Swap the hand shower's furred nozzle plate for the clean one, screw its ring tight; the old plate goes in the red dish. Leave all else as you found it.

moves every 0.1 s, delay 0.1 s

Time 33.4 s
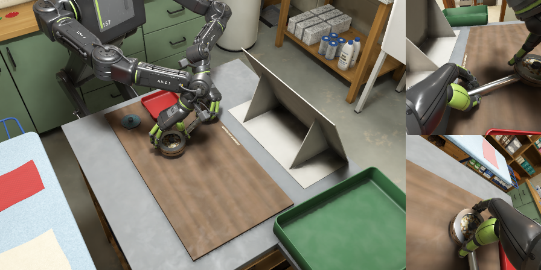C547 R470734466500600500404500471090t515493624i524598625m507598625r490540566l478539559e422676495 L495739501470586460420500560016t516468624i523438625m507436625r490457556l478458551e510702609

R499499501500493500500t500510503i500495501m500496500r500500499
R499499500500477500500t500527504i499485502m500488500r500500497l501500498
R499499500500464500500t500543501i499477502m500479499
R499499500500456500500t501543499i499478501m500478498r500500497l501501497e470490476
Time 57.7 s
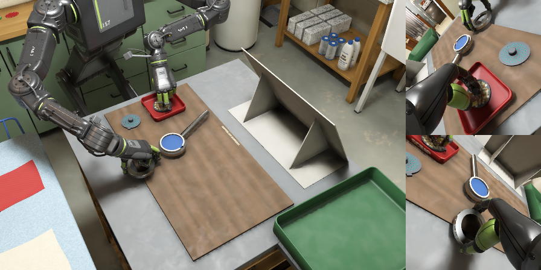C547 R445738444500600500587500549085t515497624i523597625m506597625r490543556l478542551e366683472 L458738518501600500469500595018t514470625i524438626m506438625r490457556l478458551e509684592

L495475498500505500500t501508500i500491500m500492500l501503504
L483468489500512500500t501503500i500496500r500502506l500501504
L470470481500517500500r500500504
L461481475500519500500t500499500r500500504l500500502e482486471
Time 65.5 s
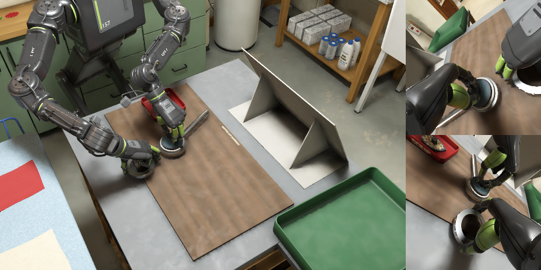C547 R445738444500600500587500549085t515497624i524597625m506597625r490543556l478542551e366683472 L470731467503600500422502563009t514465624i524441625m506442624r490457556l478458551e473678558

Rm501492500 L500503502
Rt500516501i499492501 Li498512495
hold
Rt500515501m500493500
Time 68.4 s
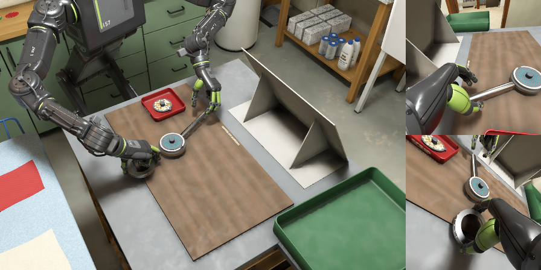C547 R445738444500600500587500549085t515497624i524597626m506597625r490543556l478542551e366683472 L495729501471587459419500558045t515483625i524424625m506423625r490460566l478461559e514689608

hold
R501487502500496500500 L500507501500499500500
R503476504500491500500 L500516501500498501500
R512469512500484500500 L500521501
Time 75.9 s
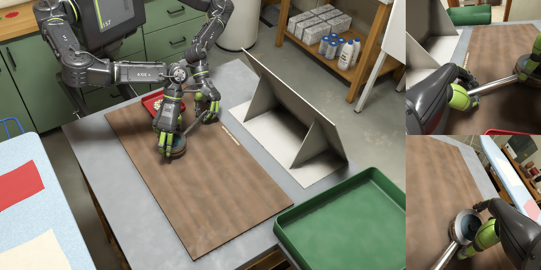C547 R470733466500600500487500401096t516487623i524605624m506607625r490541564l478539558e397668478 L495740501471586459418500557018t515469624i523436625m506435625r490457556l478458551e512696608

R499499501500447500500
R499499501501447500500r500499501l500500501e458496488 Le500501500
R499499501501450500500
R500499500501455500500r500499501e472495495 Le500500499
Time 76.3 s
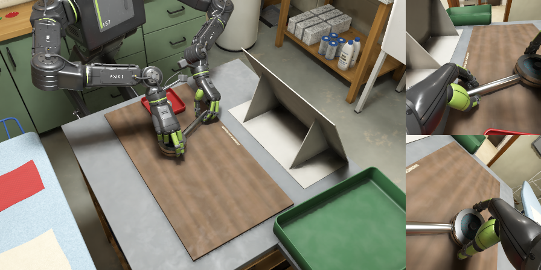C547 R470733466499600500562500422096t516487623i524605624m506607625r490541565l478539559e379666472 L495740501471586459418500557018t515469624i523436625m506435625r490457556l478458551e512696608

R500499500501459500500e483492498
R500499500501463500500
R500499500501467499500
R500499500501469499500
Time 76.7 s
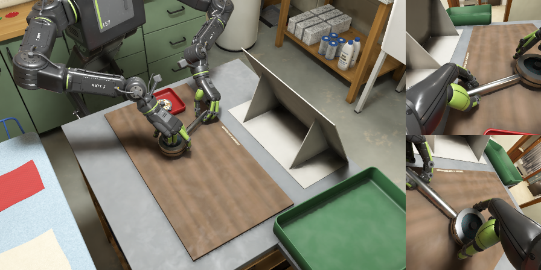C547 R470733466499600500596501471096t516487623i524605624m506607625r490540566l478539559e373665472 L495740501471586459418500557018t515469624i523436625m506435625r490457556l478458551e512696608

R500498500500469500500
R500499500500468500500e504522501
R500499501500467500500e510531502
R500499501500464500500e518534505
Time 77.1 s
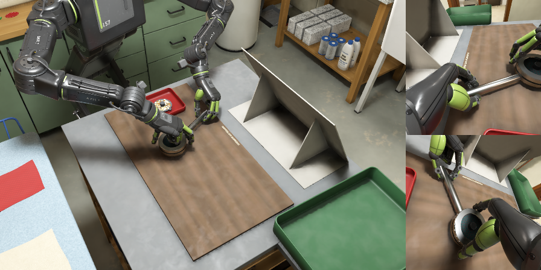C547 R470733466500600500598500518096t516487623i524605624m506607625r490540566l478539559e375674472 L495740501471586459418500557018t515469624i523436625m506435625r490457556l478458551e512695608

R500500502500457500500
R499500501500453500500
R500499501500454500500
R500499501500457500500
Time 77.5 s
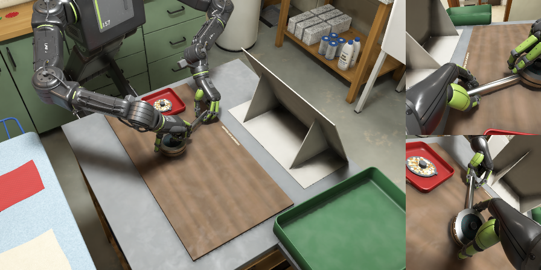C547 R470733466500600500567500574096t516487623i524605624m506607625r490540566l478539559e391681476 L495740501471586459418500557018t515469624i523436625m506435625r490457556l478458551e512695608

R500498502500468500500
R499498502499485501500
Li499511496
hold
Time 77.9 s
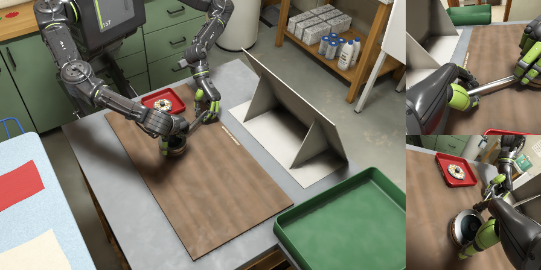C547 R470733466501600500536500593096t516487623i524605624m506607625r490540566l478539559e403680481 L495740501471586459418500557018t515469624i523436625m506435625r490457556l478458551e512696608

hold
R500498501t499510502i500488501m500488500 Lt501474490i498516494m500511496r500500501
R500497500 Lt503466484i497520492m499515493
R500498501500501500500i500495500m500489500 Lt503465484
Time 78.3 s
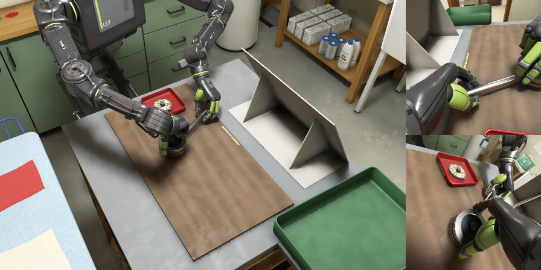C547 R470733466500600500536500593093t515492624i524599626m506601625r490540566l478539559e403679481 L495740501471586459418500557017t515468624i524437625m507435625r490457556l478458551e512696608

R499499501500505500500t500501500m501500500 Lt503464483i496521491m499516493
R499499500500519500500t501517502i499493501m500494500r500500499l501500499 Lr500500499
R499499500499534500500t502533502i498484502m500485500r500500497l501500497 Lt503465483
R498499501499543499500t503546498i498477501m499478498e448503482 Lt503466484
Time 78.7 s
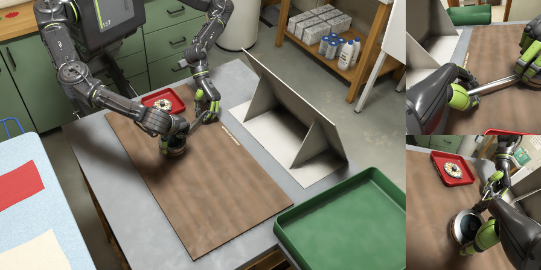C547 R470733465499600499554501584086t514496625i524597625m507597625r490540565l479539559e392681477 L495740501471586459418500557017t514468624i523437625m506436625r490457556l478458551e512696608

R499499501500547499500i498476501r500500497
R499499502500546499500t503543497i498475501m500477498r500500497l501500498 Lt503468485i498520492m499515494
R500499502500541499500m500477498l501501498
R500498501500537499500r500500497l501501498e481487496
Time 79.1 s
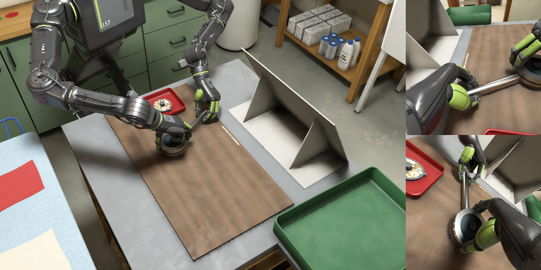C547 R470733466500600499595501532084t514498625i524597625m506597625r490540562l479539556e375679472 L495740501471586459418500557017t514468624i523437625m506436625r490457556l478458551e512695608

R500498501500536499500r500500497l500500498 Lt503469486
R500499501500535499500
R500498501500535500500r500501497l500500498
R500498501500537500500
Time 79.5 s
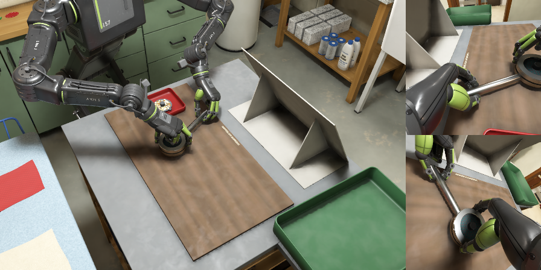C547 R470733466500600500598500479084t514498625i524597625m506597625r491540559l479540553e371675472 L495740501471586459418500557017t514468624i523437625m506436625r490457556l478458551e512696608

R501498501499541499500
R501498501499544499500t504543497r499501499l500501499
R501498501499548499500 Lt503470487i498519493m500514494
R501498501500552500500
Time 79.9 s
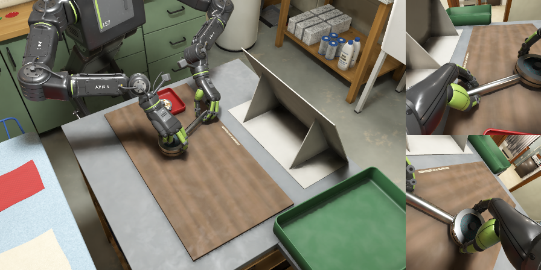C547 R470733466500600500567500426084t515497625i524596626m506596625r490541557l479540552e379677473 L494740501471586459418500557017t514468624i523437625m506436625r490457556l478458551e512696608

R501498501500553500500r500502499l500501499
R500497501499553500500e546504515
R500498501499553500500 Lm499513495
R500498501500553501500e546501522 Lt502471488
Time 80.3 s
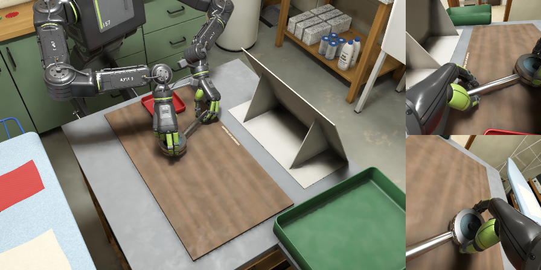C547 R470733466501600500494500400084t515497625i524596626m506596626r490543556l478542551e398679479 L495740501471586459418500557017t515468624i524437625m507436625r490457556l478458551e512696608

R499499502501553501500e547490524
R499498502500553501500e546483527
R499497501499550501500
R499497501499545500500e537500529
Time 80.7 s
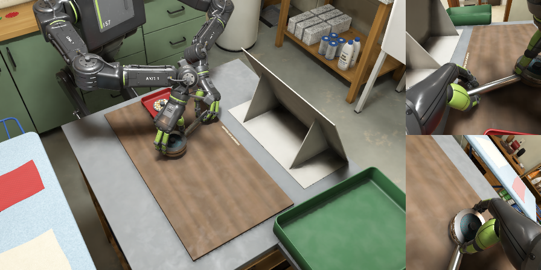C547 R470733466501600500424501435084t515497625i524596626m506596626r490543556l478542551e416676490 L495740501471586459418500557017t515468624i523437625m506436625r490457556l478458551e512695608

R498499501500534500500
R499497501500517500500 Lt501472488i498518493m500512495
hold
hold
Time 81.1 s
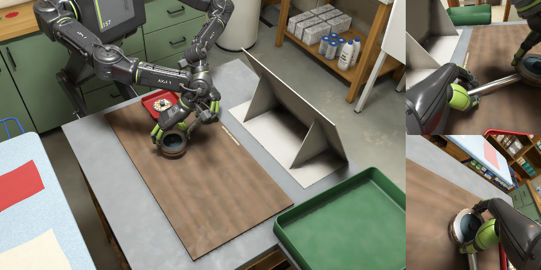C547 R470733466500600500404500471084t515497625i524596626m506596625r490543556l478542551e423676497 L495740501471586459418500557017t515468624i524437625m506436625r490457556l478458551e512695608

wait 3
R498498500 Lt501473489i496517493
Rt502543497
hold
hold
Rt501524501i499487501m500488499
Rt500502500i500499500m500499500
R498498500500499500500t500498500i500502500m500502500
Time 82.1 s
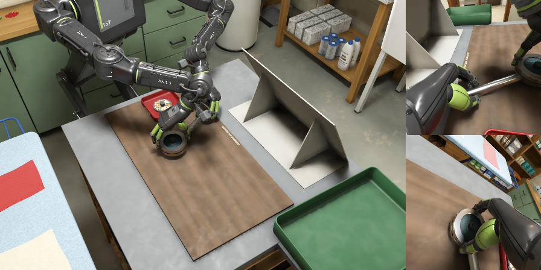C547 R470733466500600500404500470086t515495624i524597625m506597626r490543556l478542551e423676496 L495740501471586459418500557017t515468624i524437625m507436625r490457556l478458551e512695608

R499498500500495500500t500497500i500504500m500504500 Lt501472488
R499498500500481500500t500495499i500505500m500509500r500499502l500499501
R499499501500467500500t500494498i500506499m500510499r500498504l500499504e479492479
R498500501500459500500t500495499i500505499m500507500r500499503l500499503
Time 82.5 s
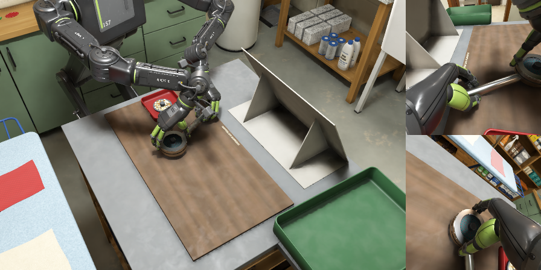C547 R470733465500600500416500445096t515491624i524603625m506605626r490542558l478541552e417674491 L495740501471586459418500557017t515468624i524437625m507436625r490457556l478458551e512695608

R499499501500453500500m500502500r500499506l501499505
R499499500500449500500r500499505l500500503e466487476
R499499501501448500500r500500504l500500503
R499499501501448500500r500500502l500500502
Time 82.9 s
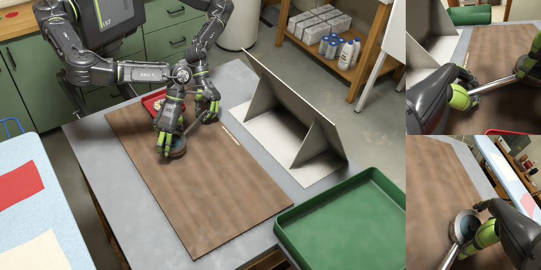C547 R470733465500600500477500403096t515488623i524606624m506607625r490541564l478540557e402669480 L495740501471586459418500557017t515468624i524437625m507436625r490457556l478458551e512695608

R499499501500448500500r500500502e458493483
R499499501500448500500
R499499501501448500500l500500501
R499499501501450500500e463497492 Le500502499
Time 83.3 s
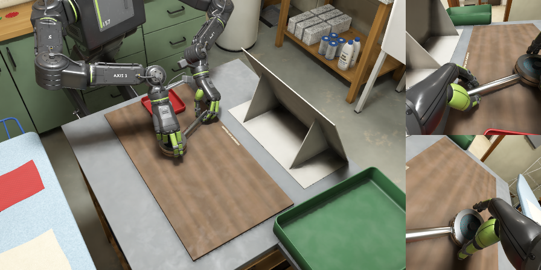C547 R470733466500600500554500416096t515488623i524606624m506607625r490541565l478540558e383667473 L495740501471586459418500557017t515468624i524437625m507436625r490457556l478458551e512695608

R500499500500455500500r500500501e473493496 Le500502499
R500499500501458500500l501499501
R500499500501463500500e489496499
R500499500501467499500
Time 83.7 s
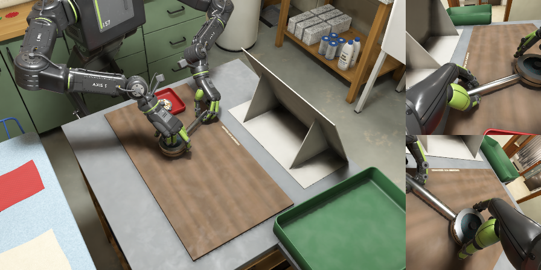C547 R470733466499600499594501465096t515488623i524606624m506607625r490541566l479539559e374664472 L495740501471586459418500557017t515468624i524437625m507436625r490457556l478458551e512696608

R500498500501469499500
R500499500500469500500
R500499500500468500500e506523501 Le499500499
R500499501500467500500e511533502
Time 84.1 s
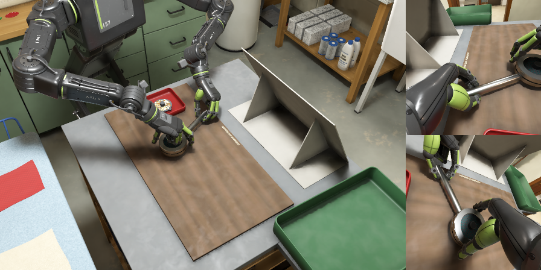C547 R470733465500600499598500518096t515488623i524606624m506607625r490540566l479539560e374670472 L495740501471586459418500557017t515468624i524437625m507436625r490457556l478458551e512696608

R500499501500465500500e517534505
R499500501500458500500
R499500501501453500500
R500499502501455500500
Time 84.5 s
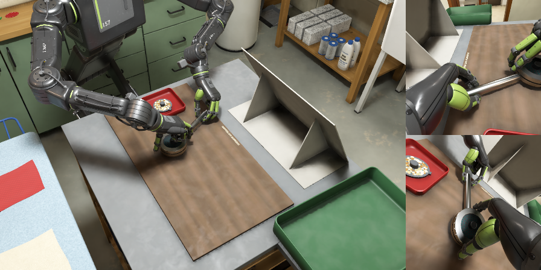C547 R470733465500600500574500568096t515488623i524606624m506607625r490540566l479539560e386681475 L495740501471586459418500557017t515468624i524437625m507436625r490457556l478458551e512696608

R501499502500459500500
R500498501499468500500
R499498501499484501500
hold
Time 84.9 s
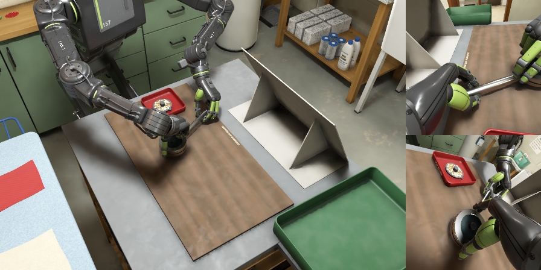C547 R470733466501600501537499593096t515488623i524606624m506607625r490540566l479539560e403680481 L495740501471586459418500557017t515468624i524437625m507436625r490457556l478458551e512696608

hold
R499498501t500506502i500496501m500495500
Rt500513502i500488501m500487500
R500499501499501500500t500512501
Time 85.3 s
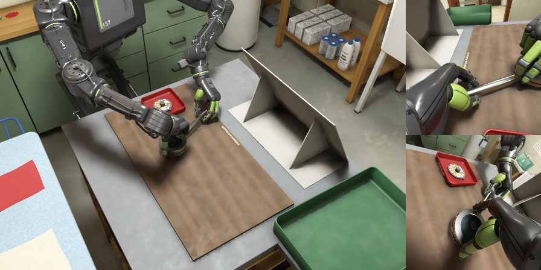C547 R470733465500600500537500593089t515495625i524598626m506599626r490540566l479539560e403679482 L495740501471586459418500557017t515468624i524437625m507436625r490457556l478458551e512696608

R499499501499504500500t500504500i500495500m501496500
R499499501500518500500t500506501m500498500
R499498501500533500500t501523503i499489502m500490500r500500497l500500498
R499498501499541499500t502539501i498481502m499482499
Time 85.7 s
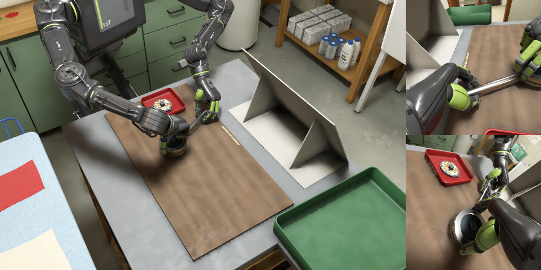C547 R470733465499600500560501580087t515496625i524597625m506598625r490540566l479539559e393681477 L495740501471586459418500557017t515468624i524437625m507436625r490457556l478458551e512696608

R499499501499546499500t503544498i498478501m500479498l501500497e452498486
R500499501500547499500t503544497i498476501m500477498r500500497l501501497
R500499501500542499500
R500499501500538499500r500500497l500500498
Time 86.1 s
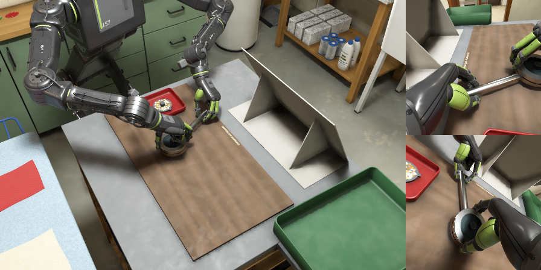C547 R470733465500600499597500526084t515498625i524597625m506597625r490540562l479540556e375679472 L495740501471586459418500557017t515468624i524437625m507436625r490457556l478458551e512696608

R500499501500536499500r500500497l500500498
R500499501500536500500
R500499501500536500500m500478498r500500497l500501498
R500498501500537500500
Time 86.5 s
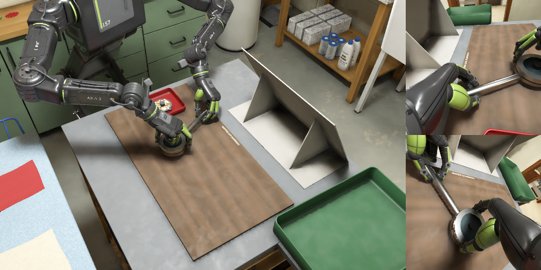C547 R470733466500600500594500466084t515498625i524597625m506597625r491540559l479540553e371676472 L495740501471586459418500557017t515468624i524437625m507436625r490457556l478458551e512696608

R500498501499541499500
R501498501499544499500r499501498l500501498
R501498500500548499500
R501498500500551500500e540503508
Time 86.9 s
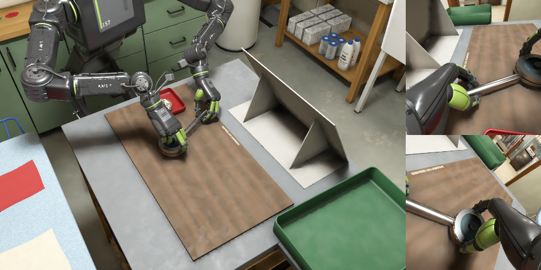C547 R470733466500600501559500419084t515498625i524597625m506597625r490541557l478541551e379678473 L495740501471586459418500557017t515468624i524437625m507436625r490457556l478458551e512696608

R501498500499553500500r500502499 Lt502471488i497518493
R500497500499554500500
R500497500499554500500e546505519
R499498501500553501500e547500522
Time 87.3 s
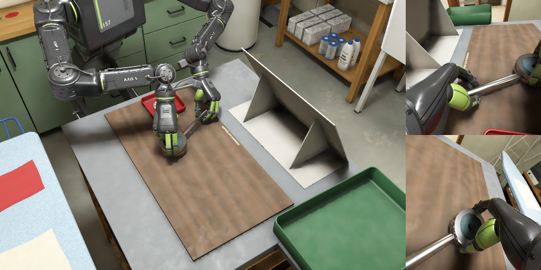C547 R471733465501600500473500404084t515497625i524596626m506597625r490543556l478541551e398680479 L495740501471586459418500557017t515468624i524437625m507436625r490457556l478458551e512696608

R499499501500553501500e545489524
R498499501500553501500e544482526
R499497501499548501500
R499497501499543501500
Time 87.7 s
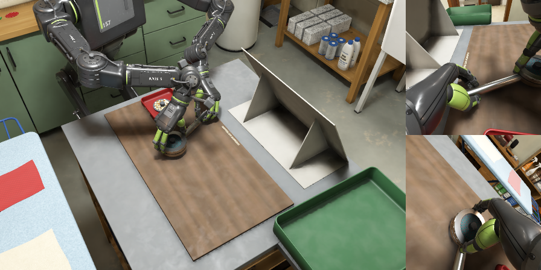C547 R471733466501600500419500442084t515497625i524596626m506597625r490543556l478541551e416676490 L495740501471586459418500557017t515468624i524437625m507436625r490457556l478458551e513696608

R498498501500535500500e530501527
R498498501500518500500
R499497500499505500500
hold
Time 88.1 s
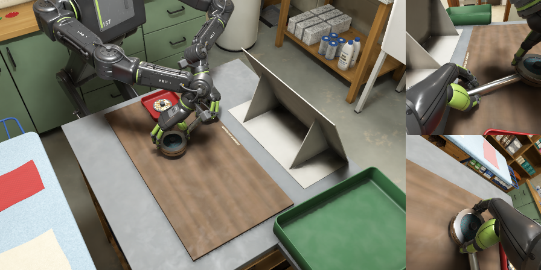C547 R471733466500600500404500471084t515498625i524597626m506597625r490543556l478541551e423676497 L495740501471586459418499557017t515468624i524437625m507436625r490457556l478458551e512695608

hold
Rt502527501i499486502m500487500
R498498501500499500500t500504500i500498500m500498500
Rt500498500i500502500m500502500
R499498500500496500500t500497500i500504500m500504500
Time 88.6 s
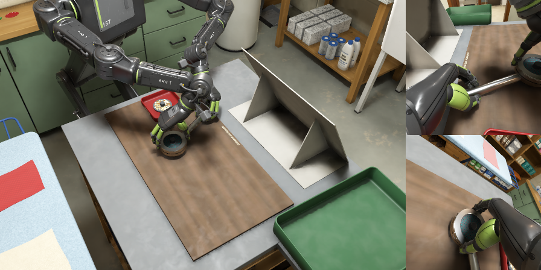C547 R470733465501600499404500471087t515495625i524598625m506598626r490543556l478541551e423676496 L495740501471586459418499557017t515468624i524437625m507436625r490457556l478458551e512695608

R499499501500481500500t500495499i500504500m500509500r500499501l500499501
R499499501500467500500t500494499i500506499m500509500r500497503l501498503
R498499500500459500500m500505500r500498506l500498505e472491475
R499499500500452500500r500499504
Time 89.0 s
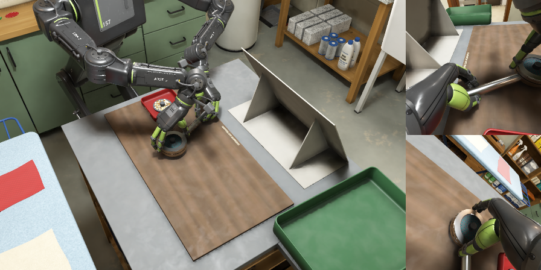C547 R471733465501600499426500433096t515490623i524605625m506607626r490540559l479540554e414674488 L495740501471586459418500557017t515468624i524437625m507436625r490457556l478458551e512696608

R499499501501449501500r500500503
R499499501501448501500t500499500r500500502l501500502e463486478
R499500501500447500500l501500502
R499499501500448500500r500500502
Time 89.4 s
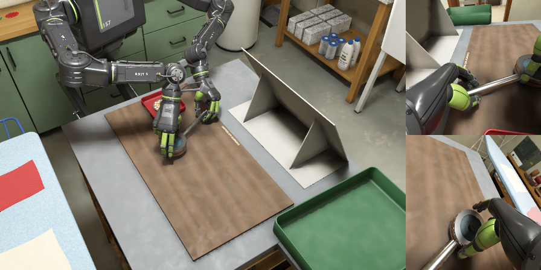C547 R470733465500600499497499400096t515488623i524606624m506607626r490540562l479539557e397668478 L495740501471586459418500557017t515468624i524437625m507436625r490457556l478458551e512696608

R499499501501448500500m501500500r500500502l500500502e456494485
R499499501501448500500r500500502
R499499501501450500500r500500502l500500502
R500499501501455500500r500500502e472496495 Le500500499
